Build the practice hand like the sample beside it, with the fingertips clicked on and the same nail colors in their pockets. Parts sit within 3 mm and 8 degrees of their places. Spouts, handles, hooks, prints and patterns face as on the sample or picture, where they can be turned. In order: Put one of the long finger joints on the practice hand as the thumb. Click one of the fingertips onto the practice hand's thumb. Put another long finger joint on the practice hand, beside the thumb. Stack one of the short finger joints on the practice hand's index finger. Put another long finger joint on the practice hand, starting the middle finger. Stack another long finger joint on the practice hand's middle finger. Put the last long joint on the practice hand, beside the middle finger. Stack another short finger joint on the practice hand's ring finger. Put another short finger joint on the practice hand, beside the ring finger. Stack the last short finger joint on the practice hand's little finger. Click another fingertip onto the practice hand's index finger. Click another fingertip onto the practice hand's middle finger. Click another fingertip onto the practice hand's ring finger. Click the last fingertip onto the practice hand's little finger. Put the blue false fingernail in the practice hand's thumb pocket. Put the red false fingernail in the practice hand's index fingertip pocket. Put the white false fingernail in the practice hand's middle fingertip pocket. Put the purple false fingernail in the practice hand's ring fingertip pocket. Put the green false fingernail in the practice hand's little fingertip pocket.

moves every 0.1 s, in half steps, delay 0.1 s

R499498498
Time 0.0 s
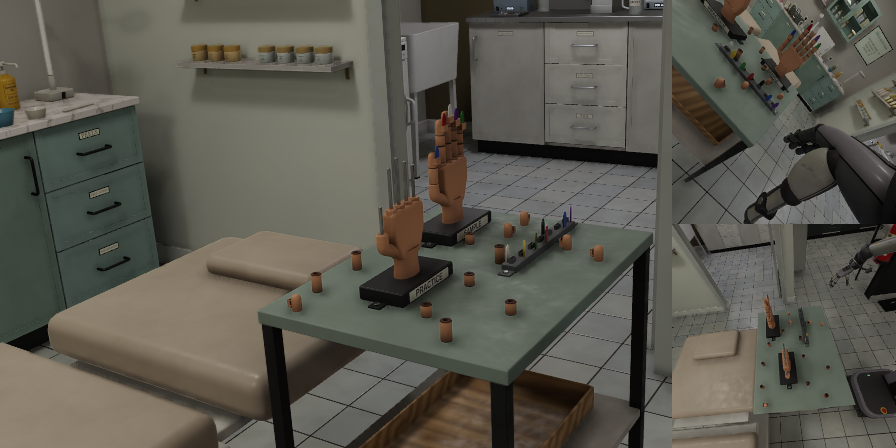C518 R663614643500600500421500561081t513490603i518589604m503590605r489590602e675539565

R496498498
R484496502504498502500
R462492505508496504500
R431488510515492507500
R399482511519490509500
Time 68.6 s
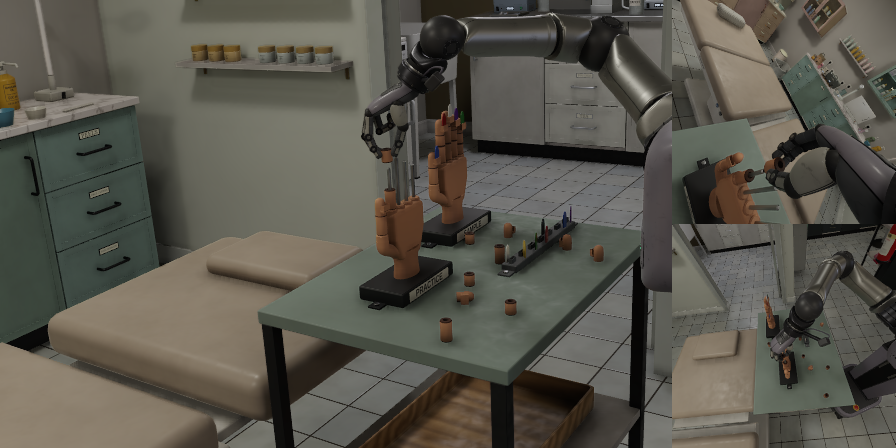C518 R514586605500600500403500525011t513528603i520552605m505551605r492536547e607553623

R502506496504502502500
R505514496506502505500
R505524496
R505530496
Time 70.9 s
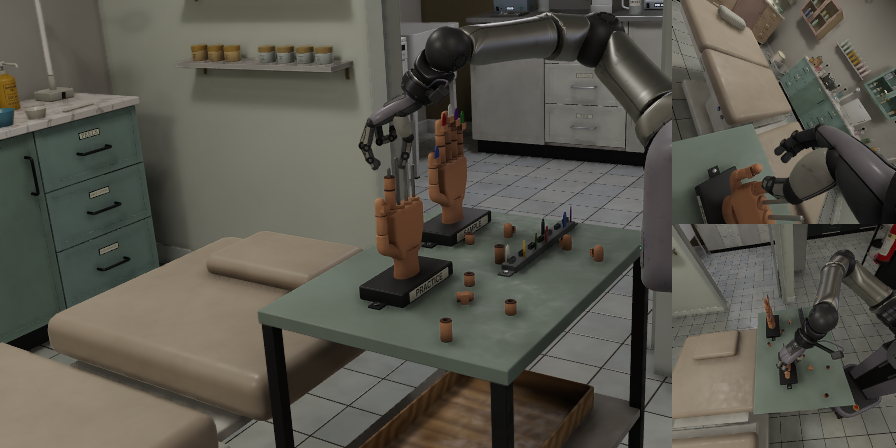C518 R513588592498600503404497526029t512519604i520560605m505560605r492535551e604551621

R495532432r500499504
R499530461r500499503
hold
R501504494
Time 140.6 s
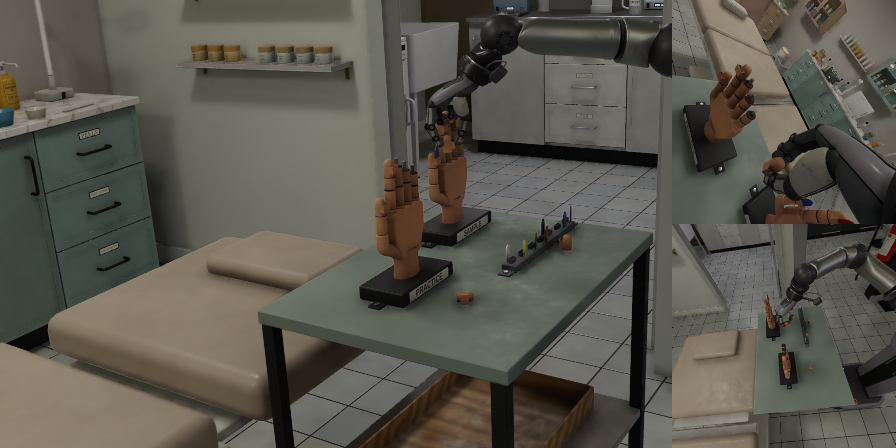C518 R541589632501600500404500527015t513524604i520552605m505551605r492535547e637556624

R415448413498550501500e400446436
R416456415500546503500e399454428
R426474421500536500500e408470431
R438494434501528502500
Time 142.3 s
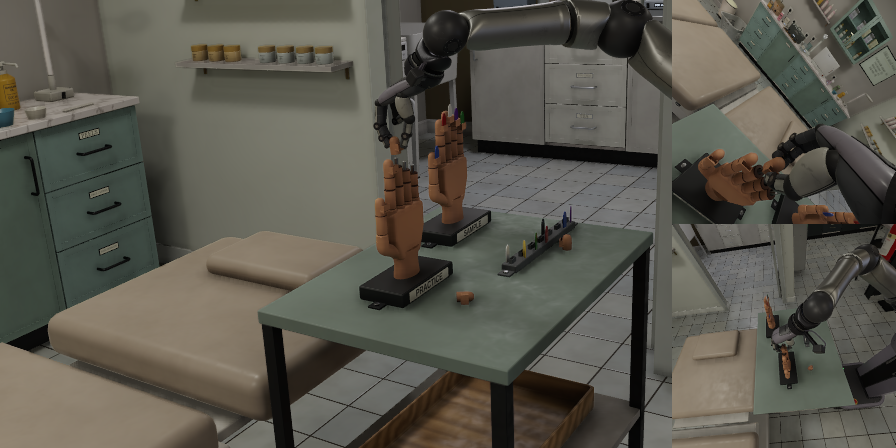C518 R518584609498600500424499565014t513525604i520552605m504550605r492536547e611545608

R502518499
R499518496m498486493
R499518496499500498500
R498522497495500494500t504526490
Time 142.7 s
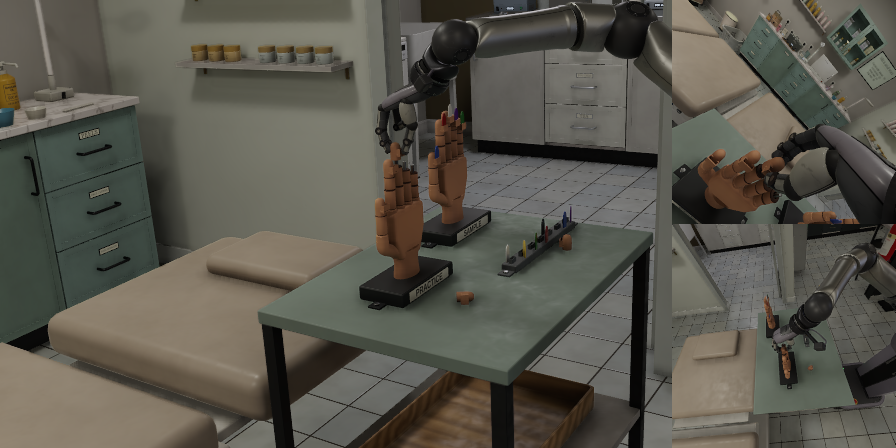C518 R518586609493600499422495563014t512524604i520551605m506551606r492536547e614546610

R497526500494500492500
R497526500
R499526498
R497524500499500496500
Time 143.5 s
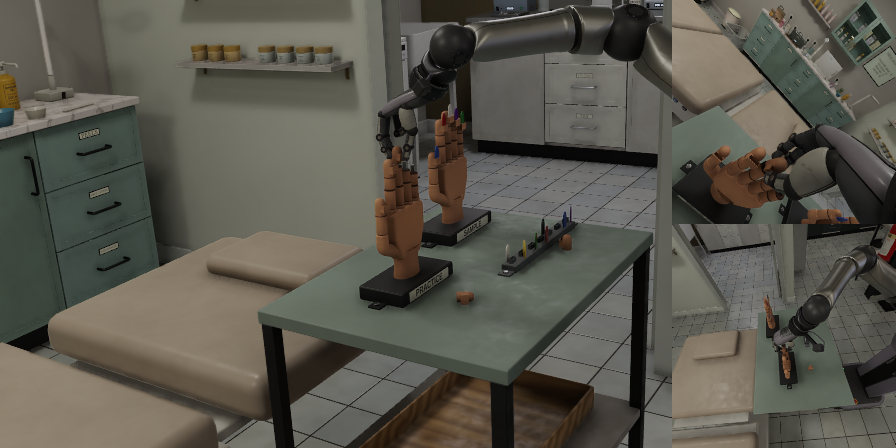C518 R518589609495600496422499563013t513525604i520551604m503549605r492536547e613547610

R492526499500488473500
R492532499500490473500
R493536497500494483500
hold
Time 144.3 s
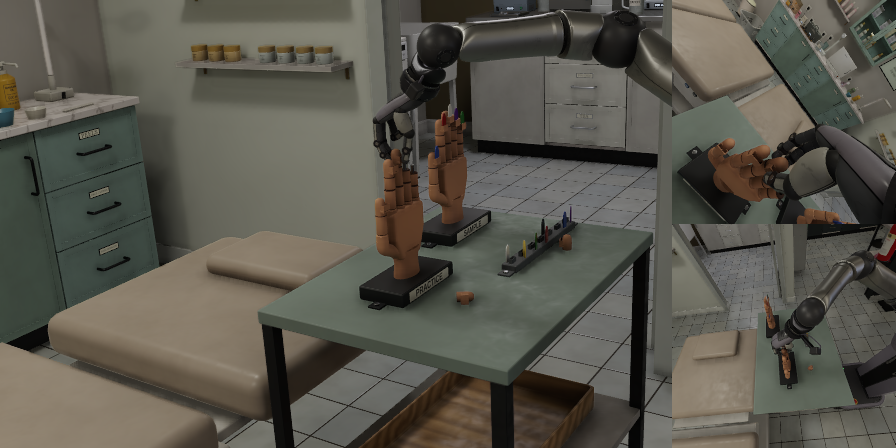C518 R518590609507600497419507559012t513524604i520550604m503548604r492536547e608549608

R496494498
R496492498
R497490500
hold
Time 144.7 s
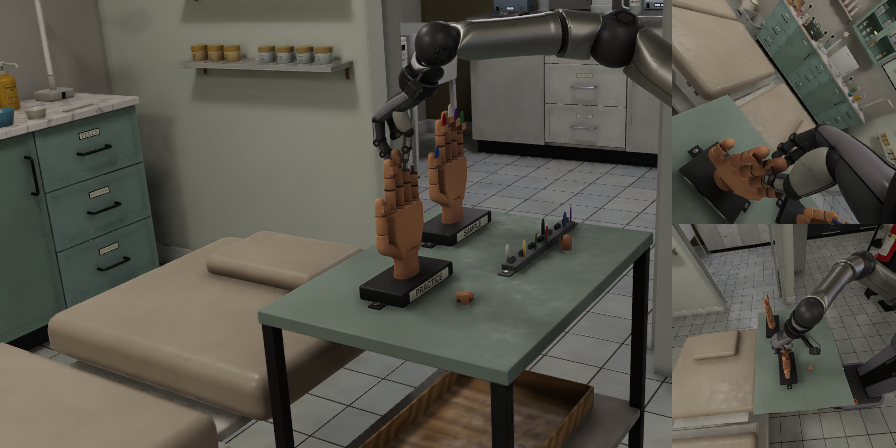C518 R518590609508600497419509558013t513524604i520550604m503548605r492536547e608549607

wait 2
R497494500t501514496i499494498m501494497
Rt499500500i500499500m500499500
Rt500499500i500502500m500502500
Rt500498500i500503500m499503500
R500492497t500498500i500504500m499504500
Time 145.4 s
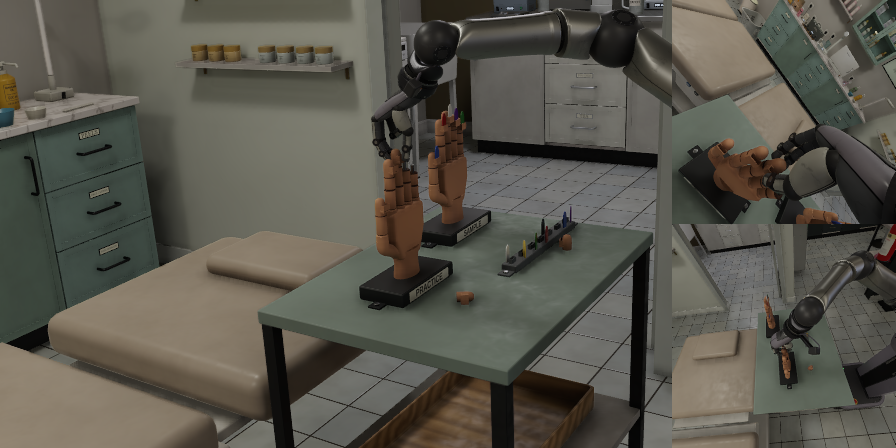C518 R517590609509600497419509558016t513521605i520551605m503549606r492536547e608549607

R500488497t500495499i500508500m500511500r500499502
R500474497t500493499i500509500m501512500r500499504
R504460499500502500500t500495500m502509500r500498506
R525456507500510500500t500498500m502505500r500498505
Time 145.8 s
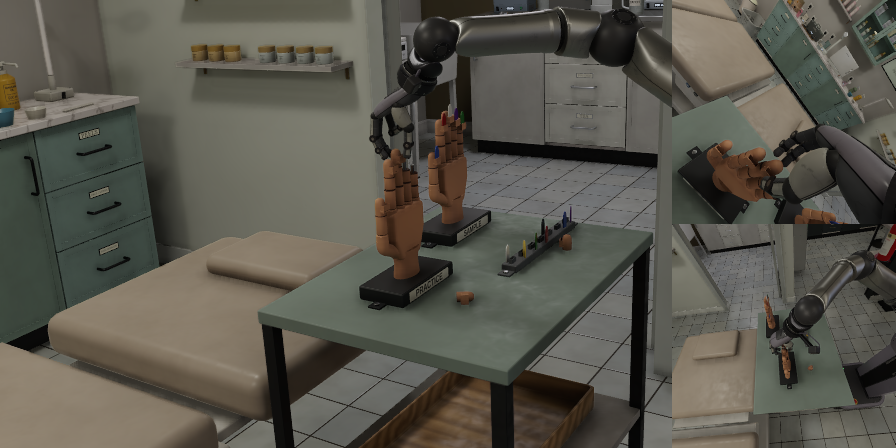C518 R517588610508600497419509558029t513517604i520559605m503558605r492535548e608548607

R551464515501520502500r500499505e542480517
R584490531501538502500i500501501m501501500e568480533
R608512541502552503500e585480540
R620532547504566505500e590484536
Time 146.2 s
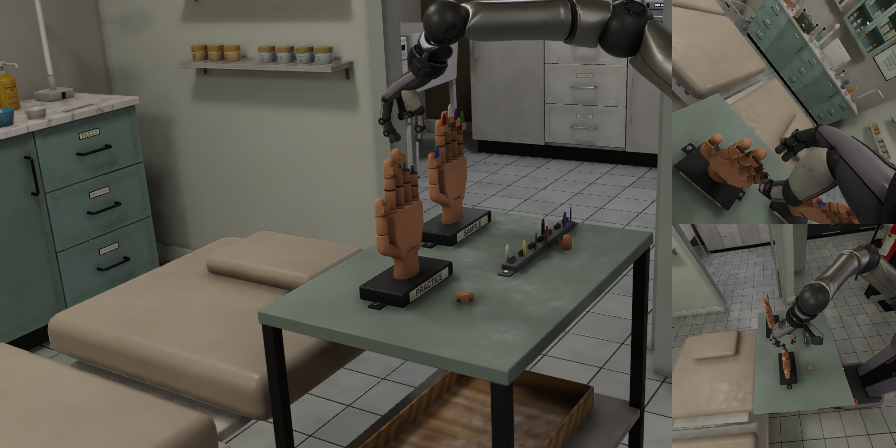C518 R522582611508600497424508564036t513515604i520562605m505563605r492533554e613545609

R622544546505574504500e583488529
R620552544505578504500e571496523
R618556543507580503500e562500522
R615560543506578501500e557508521
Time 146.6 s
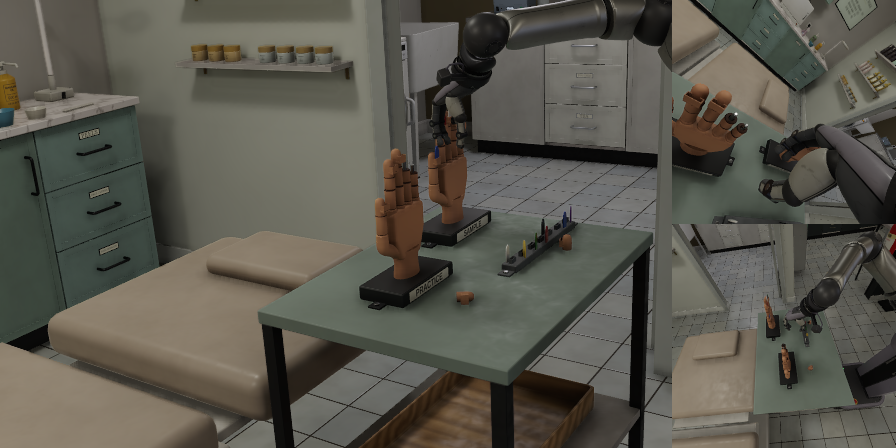C518 R544589621503600496459504591036t513515604i520563606m505563605r492533555e628543614

R614564541506572501500e552514521
R611568541504562499500e554522523
R608572541504550499500e560528526
R605576540503532500500e571538527
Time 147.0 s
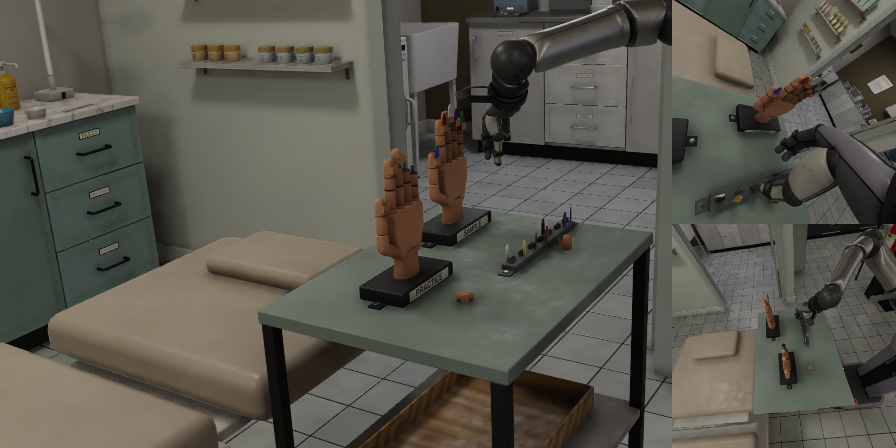C518 R562598628500600498497502600036t513515604i520563606m505563605r492533555e638545618

R601582538502518499500e580550529
R597588536
R593592534
R584600531
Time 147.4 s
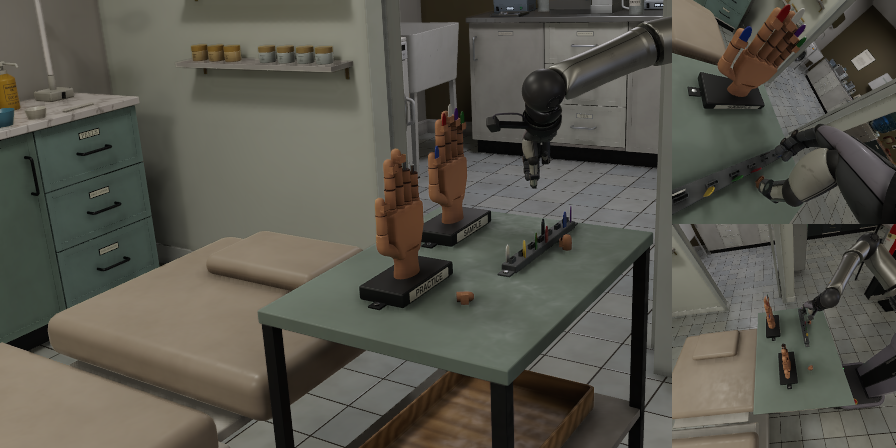C518 R582614636500600500516500599036t513515604i520563606m505563605r492533555e652553623

R573606526
R554606517
R535600511
R518582504e497532510
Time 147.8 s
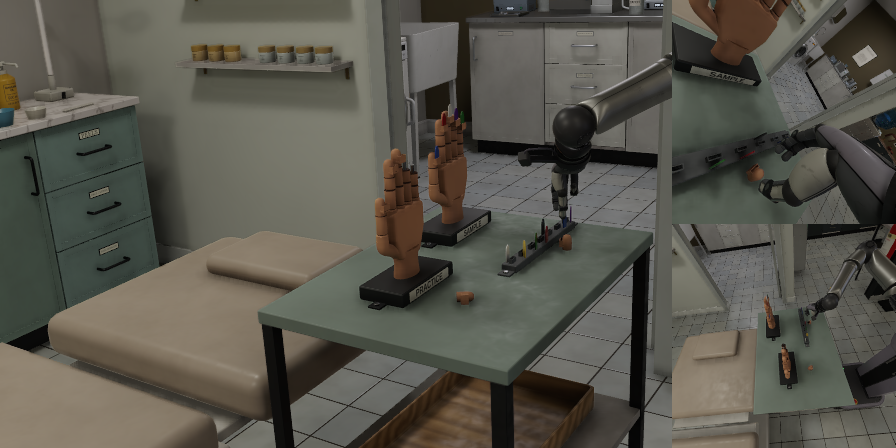C518 R595632641500600500516500599036t513515604i520563606m505563605r492533555e663564626

R506562501
R500536500
hold
hold
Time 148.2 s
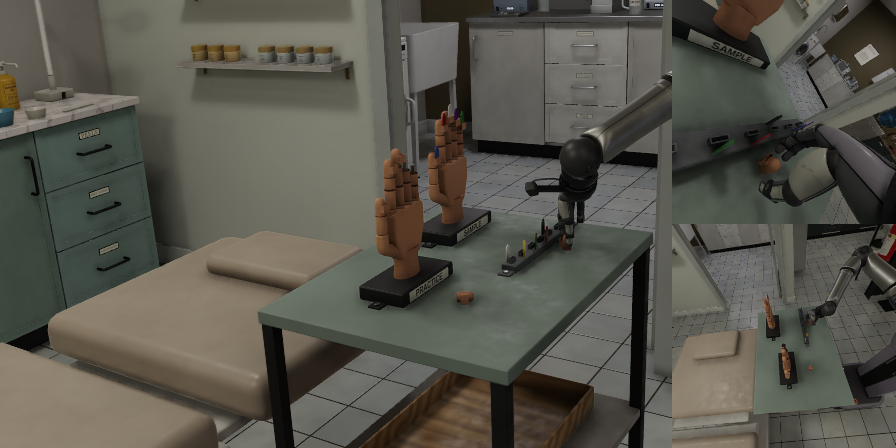C518 R598644642500600500516500599036t513515604i520563606m505563605r492533555e662568627

hold
R499500498t499504500i500494500m500495500
R499502498500498500500t499505500i500493500
Ri500493500m500495500
R500500500t500504500i500493500m500495500
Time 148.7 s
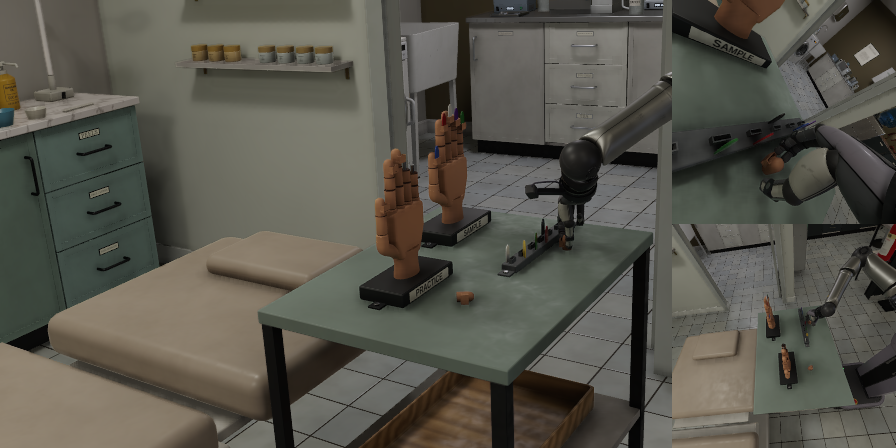C518 R597645642500600500516500599029t513517604i520559606m505560605r492533555e661568627

Rt500504500i500493500m500495500
Rt500504500i500493500m500495500
R499498498t500504500i499493499m500494500
Rt500505500i499493499m500495500
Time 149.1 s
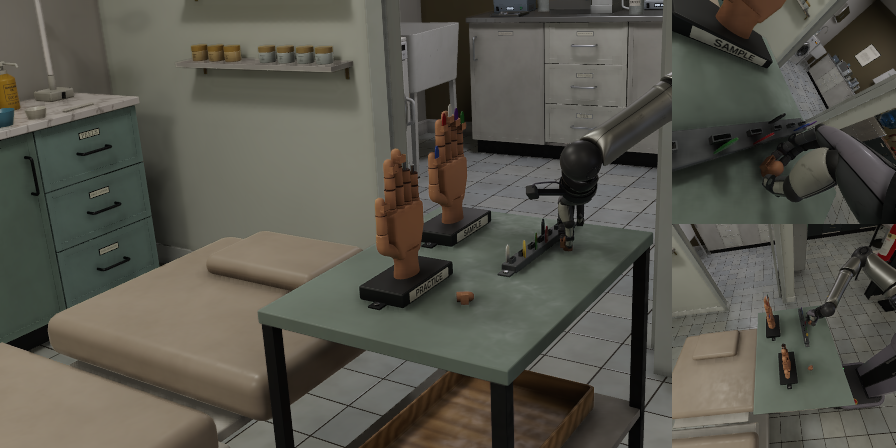C518 R598645642500600500515500599020t512521604i520552606m505555606r492533555e662568627

Rt501500500i499498499m500494500
R499494498m500494500
R499478498m500494500
R496458495500498500500m500494500
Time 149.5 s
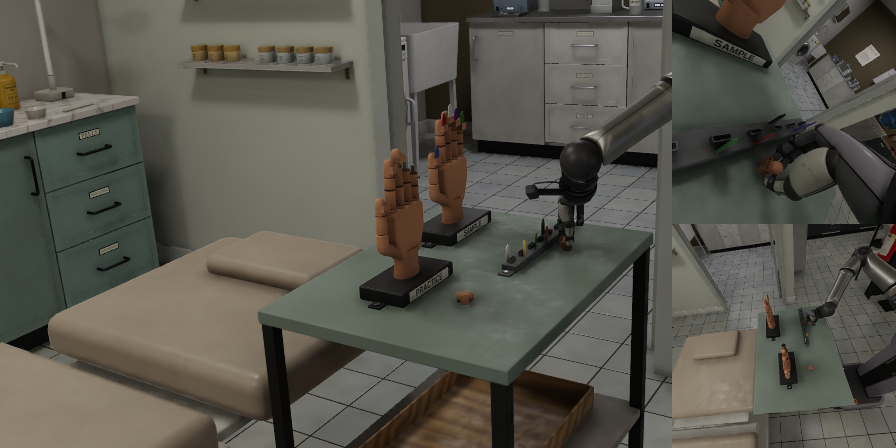C518 R597645642500600500515500599014t512522605i520549606m505548606r492533555e662568627

R488436487501484502500t500507498i500497499m500499498
R475426471500466500500t500512498i500496499m500498498r500500498
R454432449500440500500t500510498m500500498
R437448430500420500500m500497498r500500497
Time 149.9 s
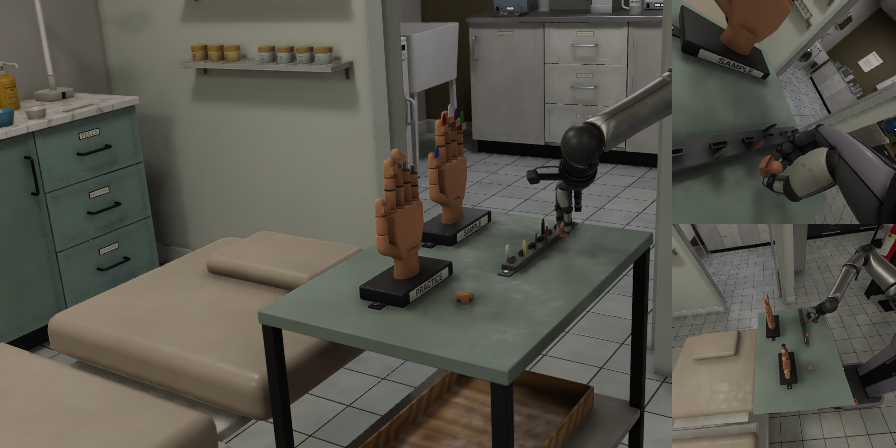C518 R596636641500600500507500600011t512523604i520548605m505545605r492533555e665566626

R426466418500406500500t501509498i498494498m500496498
R423480417500400500500t501510497i498493497r500500498e494492499
R426492418500398500500t501512497i498492497m500495498r500500498
R428500421498398501500t502513496m499495497r500500498
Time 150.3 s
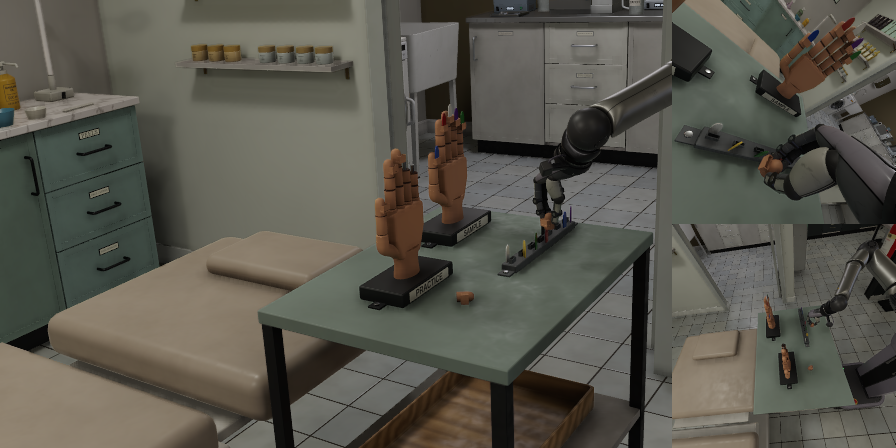C518 R584629628500600500457500591010t512524604i520548605m505545605r492533552e665563625

R428504421498396501500t502514496r500500498
R427510422498396501500i498492497r500500498
R424520419498398501500t502513496r500501498
R422528418498402501500i498491497m500496498
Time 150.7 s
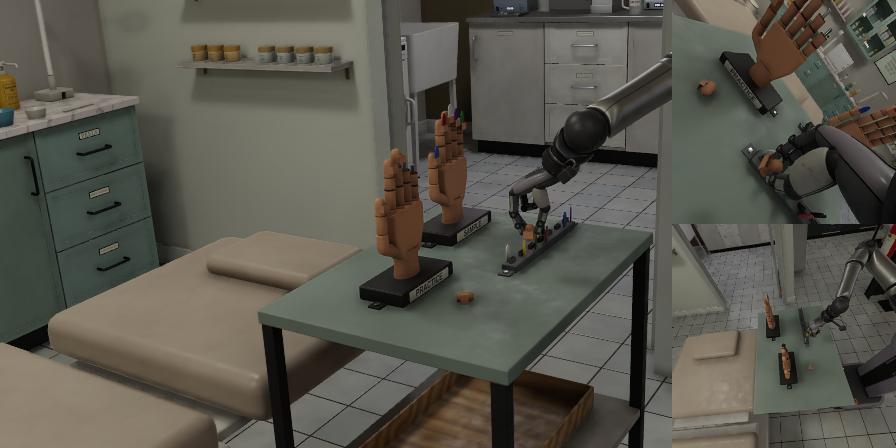C518 R572629615501600500413501549009t512525604i520548605m504545604r492534550e660561625

R428540424498416501500
R440550437498434501500
R462554458498458501500r500501499
R482550478498478501500
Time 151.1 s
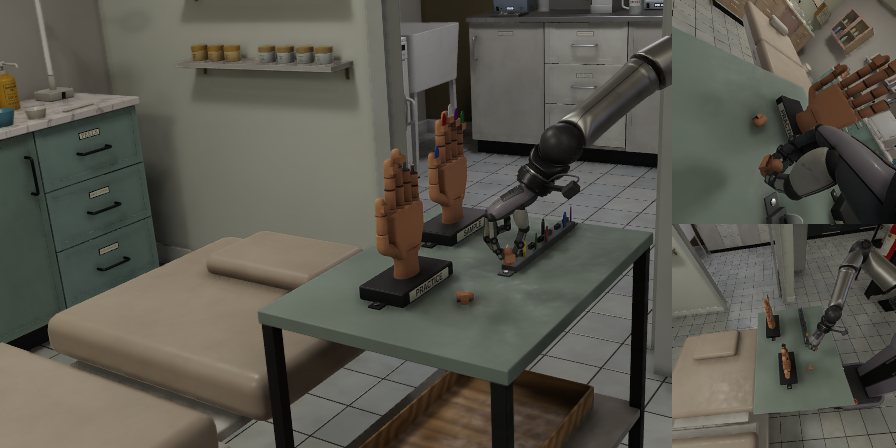C518 R560635602501600501400501499009t512525604i519549606m504545604r492534548e645557625

R495534494t501510497m500497499
R500516497t501508498i499492497m501498500r499501499
hold
hold
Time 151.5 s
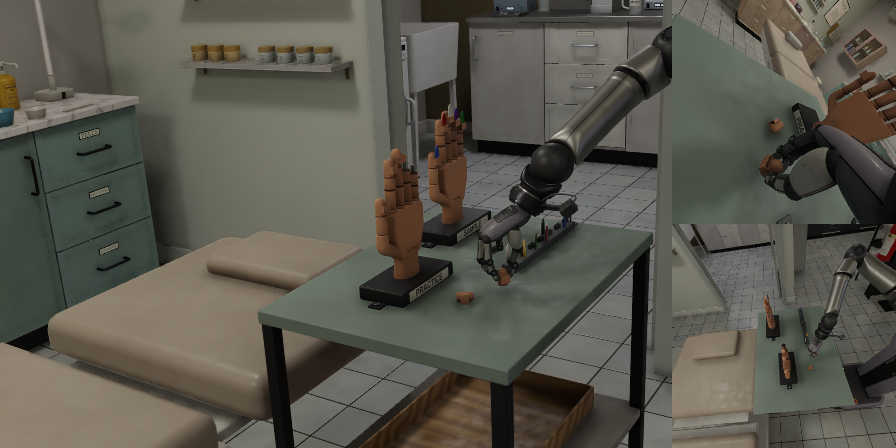C518 R558642599500600500401500490009t512525604i519548606m505545605r492536547e640559626

R500502500481500504500e514510505
R500504503461500508500e528528512
R497506507443500514500e551570523
R495506506437502516500
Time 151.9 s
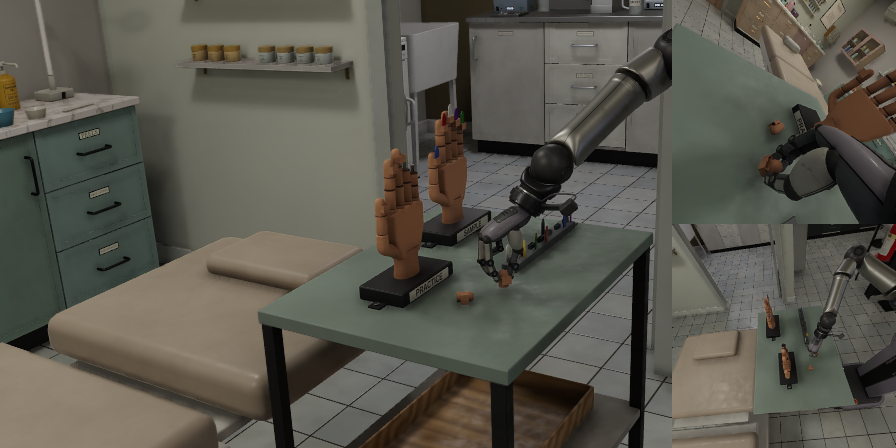C518 R558643599499600491401498489010t512524604i520548605m506545605r491536547e642561627

R497506507449502515500
R501506504
R500506500
R498506497
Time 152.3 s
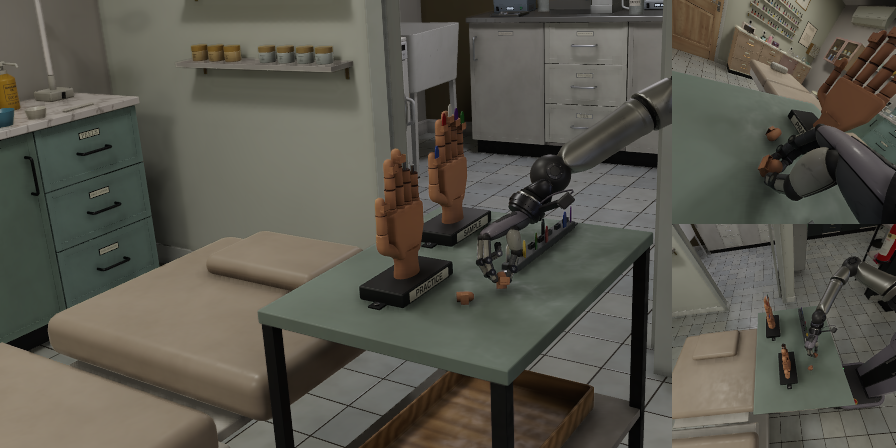C518 R557644600491592461401488493010t512524604i520548605m506545605r491536547e651576630

hold
R500502497
hold
hold
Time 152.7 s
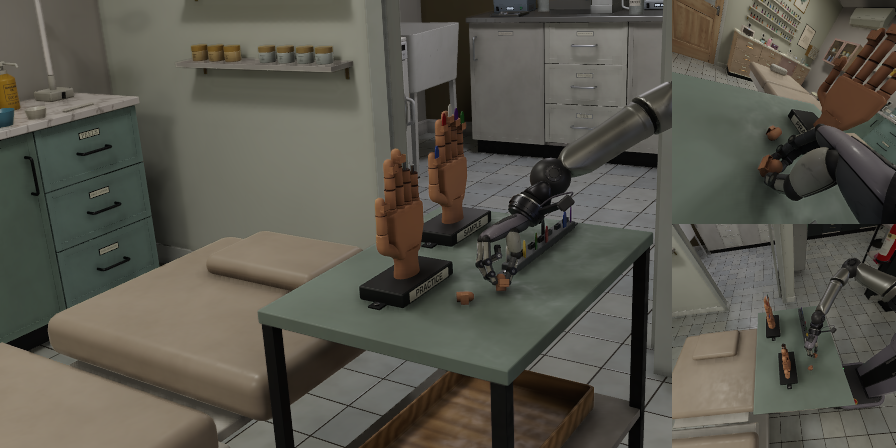C518 R557645600491591461401487493010t512524604i520548605m506545605r491536547e650577630

hold
Rt502506498i499495498m500499499
Rt500501500i500499500m500499500
Rt500499500i500501500m500501500
Rt500498500i500503500m500503500
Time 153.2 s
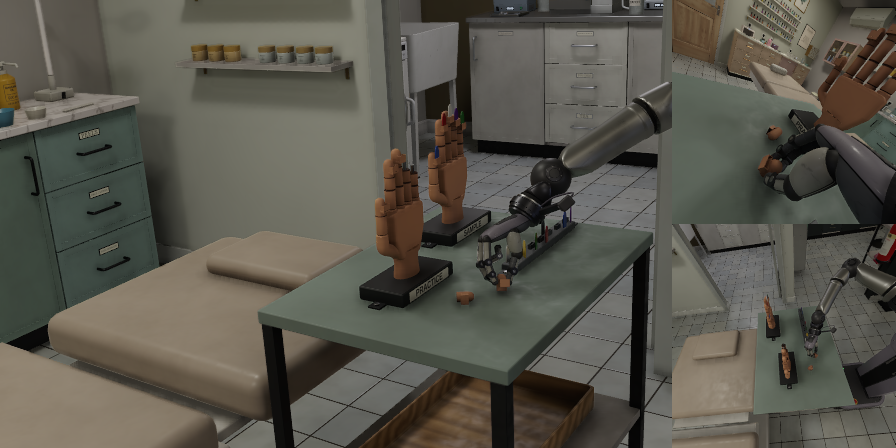C518 R557645600491592461401487493010t512524604i520548605m506545605r491536547e651577630

Rt500497500i500504500m500504500
Rt500495500i500507500m500508500r500500501
Rt500488500i500514500m500518500r500499504
Rt500491500
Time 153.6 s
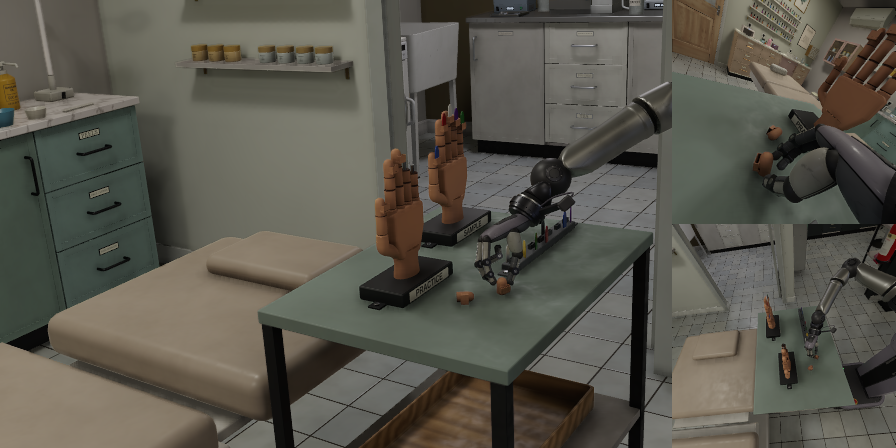C518 R557645600491592461401487493018t512521604i520553606m506549605r491536547e651577630

Rt500496500r500499504
Rr501499504
Rr501499504
Rr501499504
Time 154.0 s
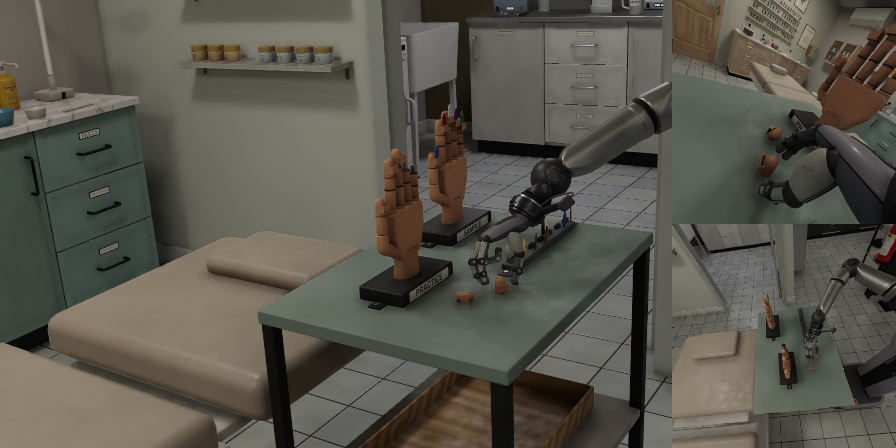C518 R557645600491592461401487493039t512513605i520564606m506565605r491535552e651577630

R499492498
R500476497r500500501
R500460497500502500500
R500458497503514498500
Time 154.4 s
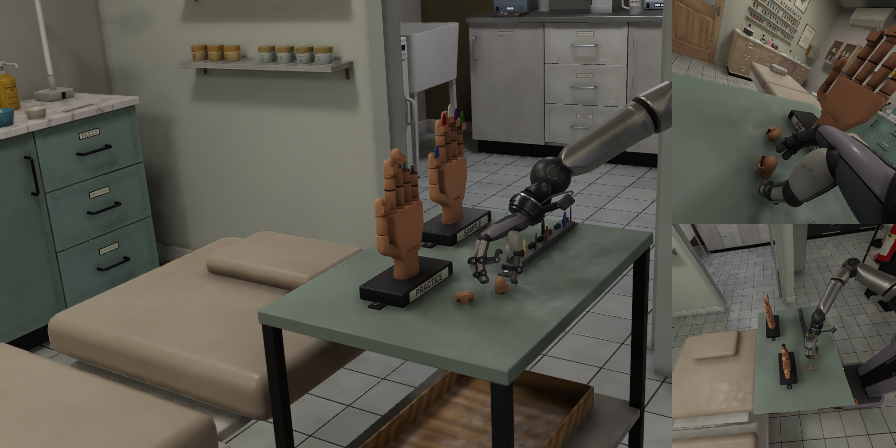C518 R557643600491592461401487493039t512514605i520565606m506565605r492534555e651577630

R500464497506524498500
R498470494508532497500e475392476
R502476496508532497500e468390469
R505484496506528495500e476418473
